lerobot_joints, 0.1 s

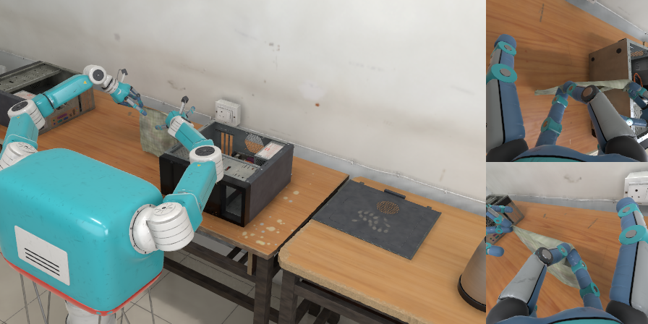R joints 98 5 -80 45 43 -18 -150, 677 198 205, 69 66 -29, 10 -48 -87, 0, tips 0 -3 124, 75 0 122, 0 8 125, -75 0 122. L joints 68 66 -40 71 -84 62 -20, 671 367 212, 59 -42 -69, 57 -39 73, 0, tips 0 3 124, 77 0 122, 0 -6 128, -75 0 122. Torso joints 325. Camera -761 -968 1137, 73 44 -52, 53 -85 3
{"right_j1.pos": 97.8, "right_j2.pos": 5.2, "right_j3.pos": -79.9, "right_j4.pos": 45.1, "right_j5.pos": 42.9, "right_j6.pos": -18.2, "right_j7.pos": -150.1, "right_grip.pos": 0, "right_thumb_x.pos": 0.0, "right_thumb_y.pos": -3.5, "right_thumb_z.pos": 124.2, "right_index_x.pos": 75.1, "right_index_y.pos": 0.0, "right_index_z.pos": 121.8, "right_middle_x.pos": 0.0, "right_middle_y.pos": 8.2, "right_middle_z.pos": 125.2, "right_ring_x.pos": -75.0, "right_ring_y.pos": 0.0, "right_ring_z.pos": 122.2, "left_j1.pos": 68.5, "left_j2.pos": 65.9, "left_j3.pos": -40.2, "left_j4.pos": 70.9, "left_j5.pos": -84.3, "left_j6.pos": 62.4, "left_j7.pos": -19.6, "left_grip.pos": 0, "left_thumb_x.pos": 0.0, "left_thumb_y.pos": 3.4, "left_thumb_z.pos": 124.0, "left_index_x.pos": 76.6, "left_index_y.pos": 0.0, "left_index_z.pos": 121.8, "left_middle_x.pos": 0.0, "left_middle_y.pos": -5.7, "left_middle_z.pos": 127.7, "left_ring_x.pos": -74.8, "left_ring_y.pos": 0.0, "left_ring_z.pos": 121.8, "t1.pos": 325.1}

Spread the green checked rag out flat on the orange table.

{"right_j1.pos": 97.6, "right_j2.pos": 4.9, "right_j3.pos": -79.1, "right_j4.pos": 44.4, "right_j5.pos": 43.1, "right_j6.pos": -17.9, "right_j7.pos": -151.1, "right_grip.pos": 0, "right_thumb_x.pos": 0.0, "right_thumb_y.pos": 6.5, "right_thumb_z.pos": 118.7, "right_index_x.pos": 75.7, "right_index_y.pos": 0.0, "right_index_z.pos": 122.1, "right_middle_x.pos": 0.0, "right_middle_y.pos": -8.7, "right_middle_z.pos": 115.5, "right_ring_x.pos": -75.0, "right_ring_y.pos": 0.0, "right_ring_z.pos": 122.2, "left_j1.pos": 68.8, "left_j2.pos": 65.6, "left_j3.pos": -40.2, "left_j4.pos": 70.4, "left_j5.pos": -84.4, "left_j6.pos": 62.3, "left_j7.pos": -19.8, "left_grip.pos": 0, "left_thumb_x.pos": 0.0, "left_thumb_y.pos": -8.0, "left_thumb_z.pos": 117.5, "left_index_x.pos": 75.9, "left_index_y.pos": 0.0, "left_index_z.pos": 122.2, "left_middle_x.pos": 0.0, "left_middle_y.pos": 16.9, "left_middle_z.pos": 115.8, "left_ring_x.pos": -74.9, "left_ring_y.pos": 0.0, "left_ring_z.pos": 121.8, "t1.pos": 323.7}
